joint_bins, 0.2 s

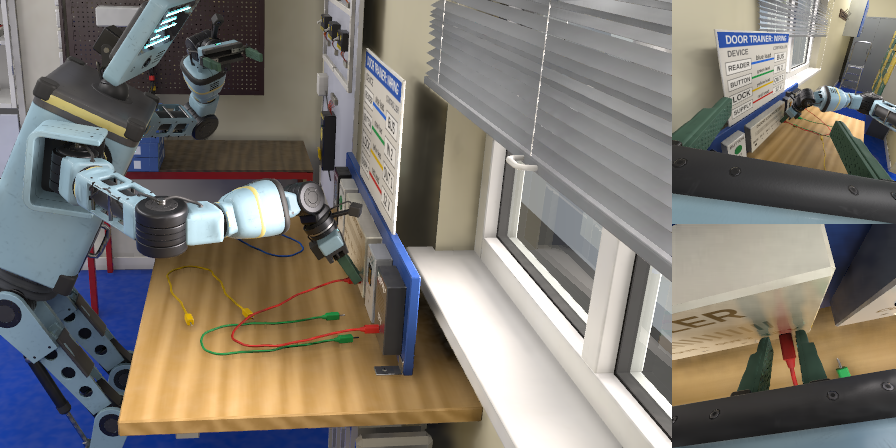R joints 106 57 -81 91 -115 64 37, 653 -365 72, 56 1 -83, 2 -100 1, 27. L joints 93 50 -14 132 -88 60 12, 402 139 444, 48 -87 -7, -87 -47 -15, 110. Torso joints 415. Base. Camera 420 -1915 764, 11 93 -35, 99 -11 4

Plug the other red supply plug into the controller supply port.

129 130 129 133 127 130 130 74 128 128 129 128 128 128 128 255 128 128 128 128
